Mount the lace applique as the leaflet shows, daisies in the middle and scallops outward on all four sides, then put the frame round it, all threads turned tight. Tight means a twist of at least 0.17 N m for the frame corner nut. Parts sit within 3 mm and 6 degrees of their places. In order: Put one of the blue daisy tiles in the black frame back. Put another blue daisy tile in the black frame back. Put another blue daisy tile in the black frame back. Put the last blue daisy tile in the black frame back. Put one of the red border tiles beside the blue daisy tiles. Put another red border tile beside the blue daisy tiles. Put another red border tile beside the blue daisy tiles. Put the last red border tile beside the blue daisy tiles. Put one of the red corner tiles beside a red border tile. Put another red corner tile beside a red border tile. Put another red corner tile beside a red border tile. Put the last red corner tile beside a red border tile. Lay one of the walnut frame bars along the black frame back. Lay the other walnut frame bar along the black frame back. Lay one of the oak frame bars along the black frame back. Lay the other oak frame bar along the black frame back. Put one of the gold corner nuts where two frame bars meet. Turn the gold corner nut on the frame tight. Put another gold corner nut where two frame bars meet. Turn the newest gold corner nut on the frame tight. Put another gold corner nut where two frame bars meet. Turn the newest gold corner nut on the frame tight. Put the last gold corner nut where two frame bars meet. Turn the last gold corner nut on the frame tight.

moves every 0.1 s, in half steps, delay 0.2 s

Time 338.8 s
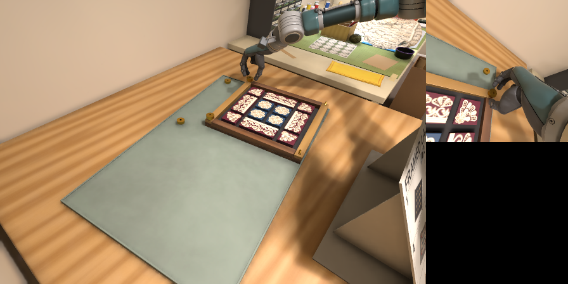C541 R537613472498600503423497564031t515524624i524570626m507570626r490541564l478540558e632535436

R502498500500448502500l501500501
R502498500502448502500
R502498498502448500500l500499501
R499496496500448500500
R499498496500448500500e479534495
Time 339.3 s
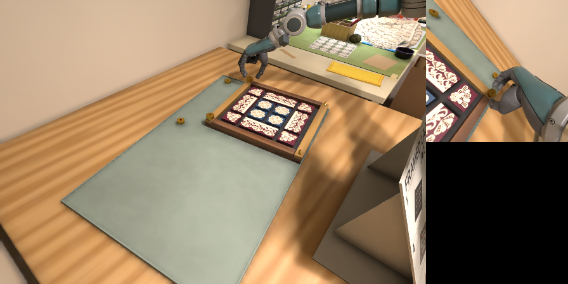C541 R537613473497600501402496521031t515524624i524570626m507570626r490541566l479539559e632536436

R499498496500436500500e457552494
R502500498500418500500
R501500496500426502500
R499498494500460502500
R503496496500488500500
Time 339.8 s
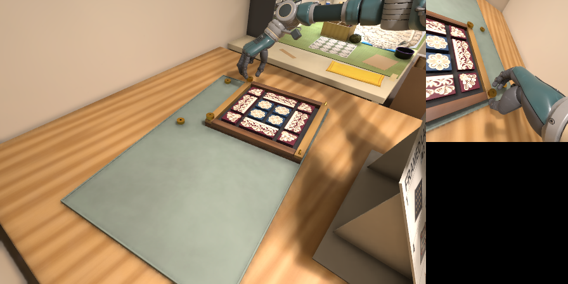C541 R537613473496600498406496466031t515523624i524570626m507570626r490540566l478539560e624545435

hold
hold
hold
hold
R500498498
hold
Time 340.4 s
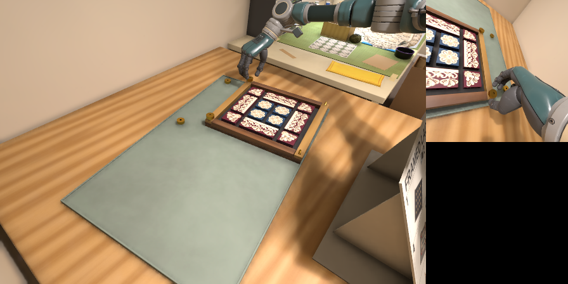C541 R537613473496600498410496457031t515523624i524570626m507570626r490540566l478539560e618547434

hold
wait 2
Re492496501
Re490486503
Re490482503
Re488482504
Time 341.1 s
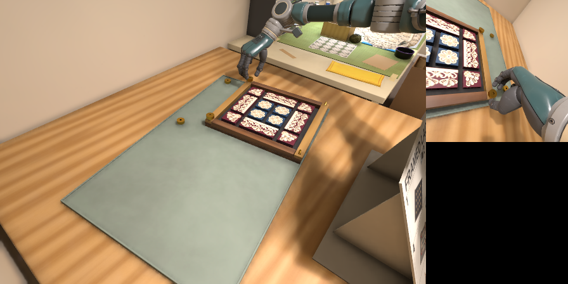C541 R537613473496600498410496457031t515523624i524570626m507570626r490540566l478539560e617545434

R499498496
Re488484500
R501498496e486480502
Re486480502
hold
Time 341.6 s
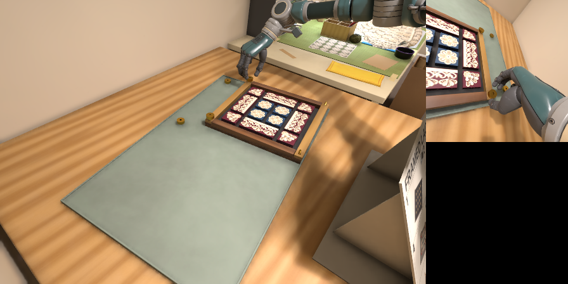C541 R537613473496600498410496457031t515523624i524570626m507570626r490540566l478539560e616539435

Re486488500
hold
R500496498
hold
hold
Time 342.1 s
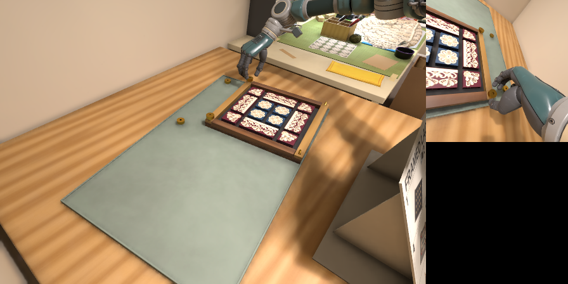C541 R537613473496600498410496457031t515523624i524570626m507570626r490540566l478539560e614536435

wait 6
R503496496
hold
hold
hold
R501512496502500502500t500504500i499494500m500494500
